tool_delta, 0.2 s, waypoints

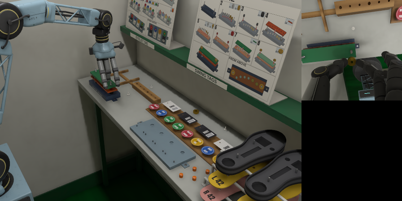R -223 653 1351, 1 100 0, 38 -1 -93, 21, tips 0 -23 176, 30 95 176, 0 21 178, -30 108 170. Base. Camera 783, 0 51 86, 100 1 0

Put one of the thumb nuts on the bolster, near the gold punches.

R499499507500500500485t500506498i500500500m500491497r500501499 B500500500
